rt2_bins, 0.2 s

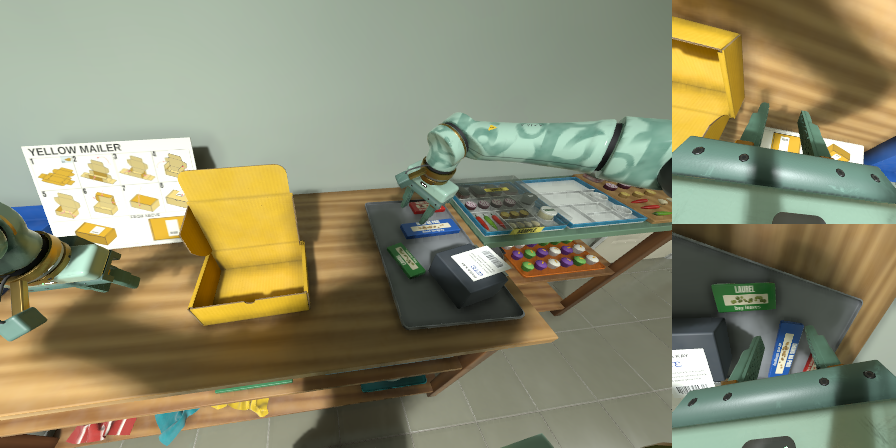R 574 -317 142, 20 3 -98, 90 39 19, 56. L 486 326 154, 34 -3 -94, 7 100 -1, 40. Base. Head -13 42. Camera 174 -18 514, 72 -16 -68, -22 -98 0

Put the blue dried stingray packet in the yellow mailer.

0 146 95 125 130 143 93 104 128 128 128 128 128 128 162 128 128 128 128 128
